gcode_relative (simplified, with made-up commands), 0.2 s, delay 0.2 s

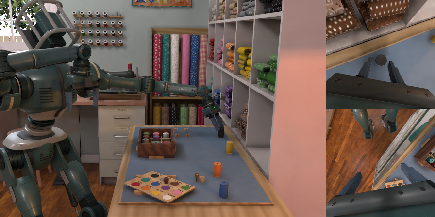R 350 -39 267, 0 0 -100, 0 100 0, 110. L 520 702 61, 50 7 -87, 14 -99 0, 44. Base. Camera 1464 -849 560, -64 74 -22, 75 66 1

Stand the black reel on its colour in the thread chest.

T2 G91 G1 X0.0 Y0.0 Z0.0 A0.0 B0.0 C0.0 S3.8
